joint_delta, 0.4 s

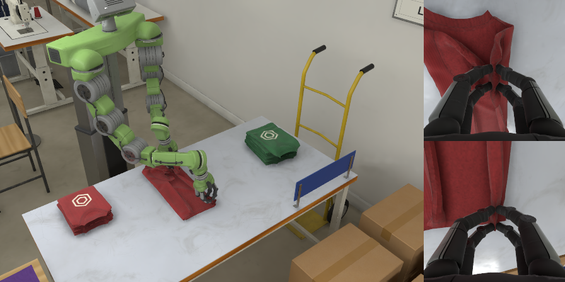R joints -7 20 12 73 151 121 77, 581 -86 40, 9 22 -97, 31 92 24, 0, tips 19 -5 146, 18 10 148, -18 9 147, -18 -7 146. L joints -47 -35 63 79 111 145 47, 314 12 64, 7 19 -98, 48 86 20, 0, tips 19 8 147, 18 -8 147, -18 -9 147, -18 7 148. Torso joints 740. Base. Camera 1323 -1280 1322, -43 70 -57, 86 51 -1

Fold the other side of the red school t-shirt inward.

R507494489499528465500500t500531478i500454465m500456466r500542468 L484532438503533455547499t500467477i500546465m500544467r500455464 B500500500
